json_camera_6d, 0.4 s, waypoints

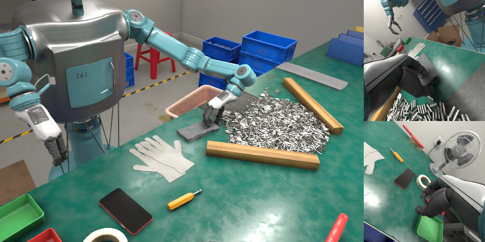R -324 87 696, -5 81 58, 70 44 -56, 26, tips 15 26 124, 21 67 125, 4 67 125. L 122 3 1093, -16 85 50, 79 -19 58, 35, tips 15 -22 124, 21 -72 126, 4 -72 125. Camera 640, 6 -82 -57
{"right": {"position": [-0.324, 0.087, 0.696], "rotation": [0.713, -0.378, 0.590, 0.700, 0.443, -0.561], "gripper": 0.026, "thumb": [0.015, 0.026, 0.124], "index": [0.021, 0.067, 0.125], "middle": [0.004, 0.067, 0.125]}, "left": {"position": [0.122, 0.003, 1.093], "rotation": [-0.587, -0.493, 0.642, 0.793, -0.189, 0.580], "gripper": 0.035, "thumb": [0.015, -0.022, 0.124], "index": [0.021, -0.072, 0.126], "middle": [0.004, -0.072, 0.125]}}

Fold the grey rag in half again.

{"right": {"position": [-0.324, 0.087, 0.696], "rotation": [0.713, -0.379, 0.590, 0.700, 0.443, -0.560], "gripper": 0.026, "thumb": [0.015, 0.027, 0.124], "index": [0.021, 0.067, 0.125], "middle": [0.004, 0.067, 0.125]}, "left": {"position": [0.121, 0.008, 1.097], "rotation": [-0.587, -0.492, 0.642, 0.793, -0.190, 0.579], "gripper": 0.036, "thumb": [0.015, -0.021, 0.125], "index": [0.020, -0.072, 0.126], "middle": [0.004, -0.072, 0.125]}}
